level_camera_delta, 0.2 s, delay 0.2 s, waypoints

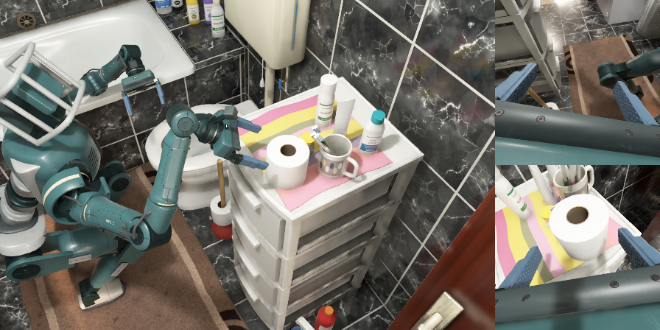R 21 812 702, 83 55 9, 12 -1 -99, 110. L -366 1082 1122, 31 49 -81, -95 25 -21, 110. Camera 1844, -1 78 62, 100 1 0

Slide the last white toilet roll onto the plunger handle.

R540531501500500499500 L500500500
